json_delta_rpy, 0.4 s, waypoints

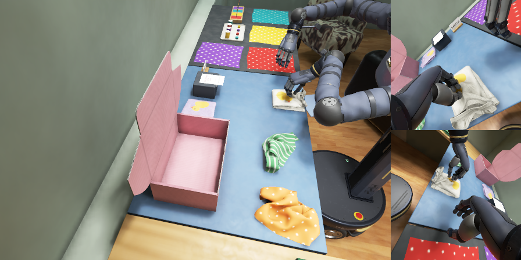R 471 -238 893, 0 0 -100, 20 98 0, 40, tips 15 19 124, 21 74 125, 4 75 125, -12 75 122, -28 77 109. L 435 -31 864, 0 0 -100, -100 -1 0, 6, tips 15 -36 124, 21 -57 125, 4 -57 125, -13 -58 122, -27 -60 109. Base. Camera 654 964 1588, 17 -66 -73, -97 -24 -1

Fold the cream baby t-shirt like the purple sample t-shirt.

{"right": {"position": {"x": -0.1, "y": -0.2, "z": -0.1}, "thumb": {"thumb_x": 0.1, "thumb_y": 0.3, "thumb_z": 0.0}, "index": {"index_x": 0.0, "index_y": 0.1, "index_z": 0.0}, "middle": {"middle_x": 0.0, "middle_y": -0.4, "middle_z": 0.0}, "ring": {"ring_x": 0.0, "ring_y": 0.1, "ring_z": 0.0}, "little": {"little_x": 0.0, "little_y": 0.2, "little_z": 0.0}}, "left": {"position": {"x": 0.3, "y": -1.0, "z": -29.2}, "rotation": {"roll": -0.1, "pitch": 0.4, "yaw": 0.4}, "thumb": {"thumb_x": 0.1, "thumb_y": 0.3, "thumb_z": 0.1}, "index": {"index_x": 0.2, "index_y": 0.7, "index_z": -0.4}, "middle": {"middle_x": 0.0, "middle_y": -0.1, "middle_z": -0.5}, "ring": {"ring_x": 0.1, "ring_y": -0.7, "ring_z": -0.2}, "little": {"little_x": -0.7, "little_y": -0.1, "little_z": -0.1}}}
